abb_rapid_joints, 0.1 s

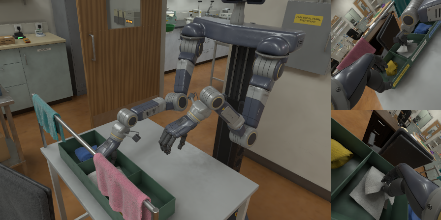R joints -21 42 25 50 -18 -51 3, 676 -114 77, 3 0 -100, 100 0 3, 3, tips 13 35 125, 23 53 126, 3 54 126, -13 48 122, -27 49 109. L joints 4 27 -13 106 16 -91 -9, 517 105 243, 8 -4 -100, -90 42 -9, 43, tips 15 -18 124, 21 -76 125, 4 -76 125, -13 -76 122, -27 -78 109. Torso joints 678. Base. Camera 1069 623 794, -62 -63 -46, -73 68 4
T_ROB_R: MoveAbsJ [-21.1,42.3,25.0,50.4,-18.3,-50.9,2.7], vmax, fine, tool0;
T_ROB_R: g_MoveTo 3.0;
T_ROB_R: Set_thumb [12.6,35.4,125.0];
T_ROB_R: Set_index [22.6,52.7,125.8];
T_ROB_R: Set_middle [3.5,54.0,126.3];
T_ROB_R: Set_ring [-13.0,47.7,121.8];
T_ROB_R: Set_little [-27.5,49.2,109.3];
T_ROB_L: MoveAbsJ [4.1,27.3,-13.0,106.2,16.0,-91.0,-8.8], vmax, fine, tool0;
T_ROB_L: g_MoveTo 43.1;
T_ROB_L: Set_thumb [14.7,-17.9,124.0];
T_ROB_L: Set_index [20.8,-76.0,125.4];
T_ROB_L: Set_middle [3.9,-76.0,125.3];
T_ROB_L: Set_ring [-13.0,-75.9,121.5];
T_ROB_L: Set_little [-27.4,-78.1,109.3];
Set_torso [677.7];
Set_base [0.0,0.0,0.0];

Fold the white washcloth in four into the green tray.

T_ROB_R: MoveAbsJ [-21.0,42.7,25.1,49.2,-18.5,-53.6,2.7], vmax, fine, tool0;
T_ROB_R: g_MoveTo 0.0;
T_ROB_R: Set_thumb [17.5,60.7,114.8];
T_ROB_R: Set_index [19.5,39.7,120.9];
T_ROB_R: Set_middle [4.3,45.5,122.3];
T_ROB_R: Set_ring [-12.8,47.9,121.4];
T_ROB_R: Set_little [-27.6,49.2,109.3];
T_ROB_L: g_MoveTo 43.4;
T_ROB_L: Set_thumb [14.9,-17.7,124.0];
T_ROB_L: Set_middle [3.9,-76.1,125.2];
T_ROB_L: Set_little [-27.5,-78.2,109.3];
